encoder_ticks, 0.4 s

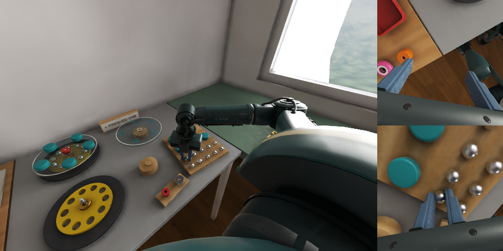R joints 58 67 -68 117 -105 88 101, 389 -297 30, 1 0 -100, -80 -60 -1, 18. L joints 111 69 -96 137 -75 94 -155, 300 240 185, 0 0 -100, -69 -72 1, 88. Torso joints 348. Base. Head -41 38. Camera 95 -56 489, 60 -52 -61, -65 -76 0
2702,2805,1270,3375,849,3046,3197,18,3314,2832,952,3608,1199,3112,279,88,348,0,0,2048,1585,2477

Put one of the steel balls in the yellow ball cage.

2756,2802,1310,3395,907,3121,3212,13,3314,2832,952,3608,1199,3112,279,88,348,0,0,2048,1585,2477
